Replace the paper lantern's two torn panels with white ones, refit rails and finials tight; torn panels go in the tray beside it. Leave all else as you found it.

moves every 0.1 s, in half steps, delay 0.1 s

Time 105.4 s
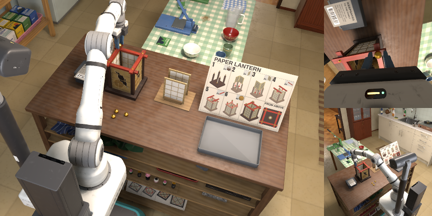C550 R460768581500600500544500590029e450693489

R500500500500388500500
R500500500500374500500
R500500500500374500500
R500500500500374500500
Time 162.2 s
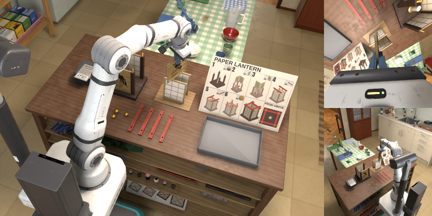C550 R535741521507597524438485577004e469663439

R605534429522538507500
R604534428522538507500
R603534430521538508500
R604534431522538509500
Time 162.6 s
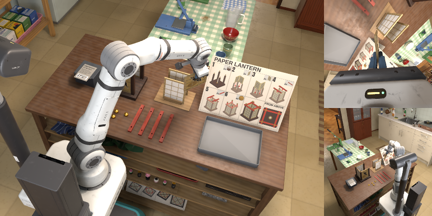C550 R556748507511593536462470587004e477664434

R604536431523536512500
R603538430523536512500
R603540430523536512500
R603540432523534512500
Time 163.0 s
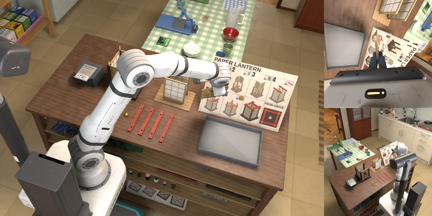C550 R577756493514587548488454588004e489669431

R602542431524532515500
R602546431524532515500
R600550430520526513500
R596552433515518510500
